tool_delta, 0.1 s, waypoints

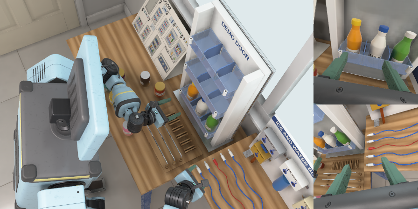R 217 1405 368, 49 66 57, 61 21 -76, 65. L 131 1520 716, 82 27 50, 51 3 -86, 73. Base. Camera 1712, 3 90 43, 100 -4 0

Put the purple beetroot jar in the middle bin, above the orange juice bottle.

R500499500499500499500 L481427473498495499500 B500500500
